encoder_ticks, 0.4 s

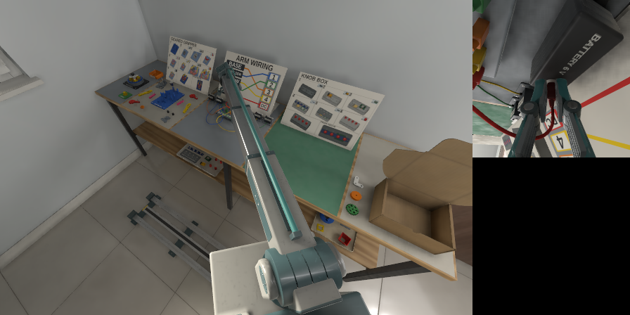R joints -3 90 239 247 -24 -98 104, 970 -53 869, -11 -42 -90, 97 -23 -1, 10. Torso joints 579. Base. Camera 29 156 1561, 60 -11 -79, -19 -98 0
2019,3076,239,247,1770,937,3231,10,579,0,0,2048

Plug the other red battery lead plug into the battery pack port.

2019,3076,239,247,1770,937,3230,25,579,0,0,2048
